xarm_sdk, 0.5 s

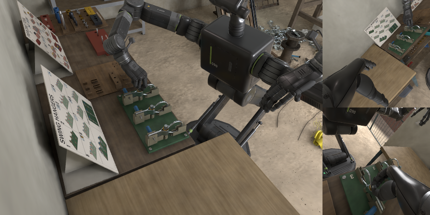R 455 -190 80, -1 -1 -100, -32 95 0, 4, tips 14 38 124, 24 56 125, 6 57 125, -10 40 59, -21 40 53. L 326 366 312, 0 0 -100, -87 49 0, 96, tips 15 12 123, 21 -106 124, 4 -106 125, -13 -107 122, -28 -104 102. Base. Camera 999 546 861, -48 -52 -71, -75 67 2
right.set_servo_cartesian([454.7, -190.0, 80.1, -179.8, -0.6, -161.4])
right.set_gripper_position(35)
right.move_thumb(13.8, 37.6, 123.7)
right.move_index(23.6, 55.7, 125.3)
right.move_middle(5.9, 57.3, 125.0)
right.move_ring(-9.6, 40.1, 58.5)
right.move_little(-21.1, 39.9, 53.2)
left.set_servo_cartesian([325.9, 366.1, 311.7, 179.9, -0.1, -119.3])
left.set_gripper_position(850)
left.move_thumb(15.1, 12.0, 123.1)
left.move_index(21.1, -105.7, 124.2)
left.move_middle(4.0, -106.2, 125.3)
left.move_ring(-12.5, -106.9, 121.5)
left.move_little(-28.1, -104.4, 102.2)
base.move(0.0, 0.0, 0.0)

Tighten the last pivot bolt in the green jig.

right.set_servo_cartesian([452.7, -189.8, 80.1, -179.9, 0.1, -214.5])
right.set_gripper_position(0)
right.move_thumb(16.7, 49.5, 119.7)
right.move_index(21.7, 48.0, 122.5)
right.move_middle(5.8, 52.0, 122.7)
right.move_ring(-10.5, 41.9, 56.6)
right.move_little(-21.0, 40.8, 51.9)
left.set_servo_cartesian([325.6, 365.8, 311.8, 179.8, 0.0, -119.3])
